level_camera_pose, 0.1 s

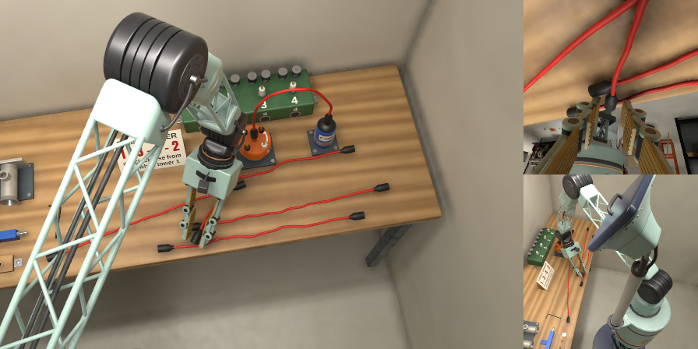R -179 1399 393, -26 79 -56, 91 0 -42, 38. Base. Camera 1438, 0 93 37, 100 0 0
R455850348474579444591500458038 B500500500

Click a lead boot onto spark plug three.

R455851348474579445591500458038
